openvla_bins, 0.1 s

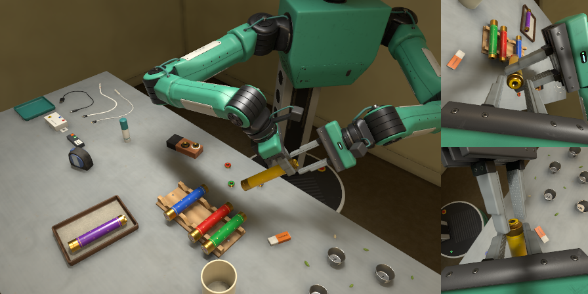R 171 46 850, 56 65 52, -3 64 -77, 29. L 196 37 841, -82 41 40, -43 -90 3, 36. Camera 793, 1 -76 -65

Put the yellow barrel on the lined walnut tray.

128 128 128 128 128 128 0 130 127 127 128 128 128 83
